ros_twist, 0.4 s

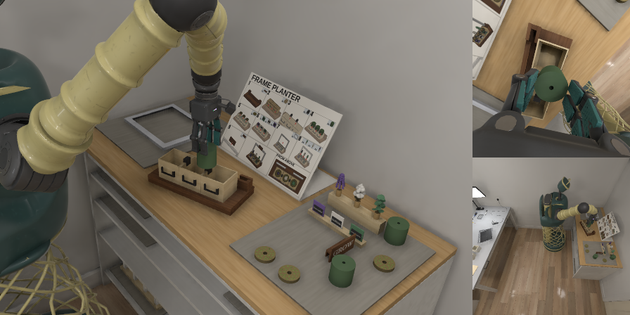R 562 -194 199, 0 -1 -100, -93 -36 0, 57. Base. Camera -157 -1192 915, 55 65 -53, 78 -62 4

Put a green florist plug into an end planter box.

twist: {linear: {x: -0.050, y: 0.224, z: 0.020}, angular: {x: -0.01, y: 0.02, z: -0.02}}
gripper: {position: 0.047}
cmd_vel: {linear: {x: 0.000, y: 0.000}, angular: {z: 0.000}}
